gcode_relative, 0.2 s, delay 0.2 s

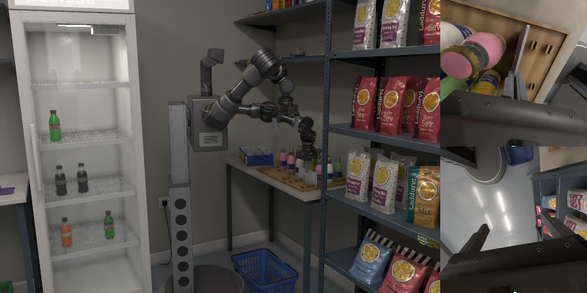R 398 -290 1203, -1 0 -100, 96 28 -1, 110. L 655 72 891, 1 0 -100, -97 -26 -1, 3. Base. Camera -184 -2096 1499, 14 97 -20, 99 -15 -2

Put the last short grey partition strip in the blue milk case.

T2 G91 G1 X-0.2 Y0.6 Z12.8 A0.0 B0.0 C0.0 S0.0
